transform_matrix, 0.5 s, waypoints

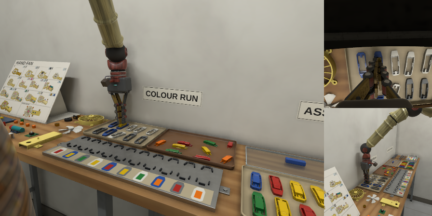R 714 193 36, 2 -8 -100, 1 -100 8, 0. Base. Camera 85 -257 267, 90 38 -22, 40 -92 4
matrix: 1.000 0.015 0.021 0.714 0.017 -0.997 -0.078 0.193 0.020 0.078 -0.997 0.036; gripper: 0.000
base: 0.000 0.000 0.000

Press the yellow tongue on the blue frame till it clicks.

matrix: 1.000 0.017 -0.002 0.710 0.017 -0.997 -0.077 0.188 -0.003 0.077 -0.997 0.021; gripper: 0.001
base: 0.000 0.000 0.001
